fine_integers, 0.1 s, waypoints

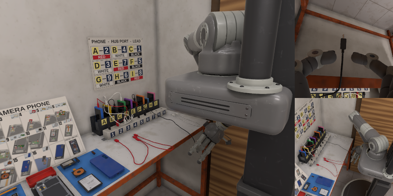R 290 -291 719, 58 22 -78, -34 94 0, 27, tips 0 -26 158, 30 121 160, 0 24 160, -30 125 157. Base. Camera -153 535 1267, 68 -68 -27, -72 -70 -4
29048,-29148,71871,-4326,24412,1546,2668,0,-2599,15814,3034,12090,16038,0,2399,16017,-3034,12459,15685,0,0,0

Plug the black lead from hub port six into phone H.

29120,-29095,71389,-3976,25783,1155,2614,0,-2588,15725,3034,12394,15735,0,2421,16045,-3034,12450,15695,-39,-2,3
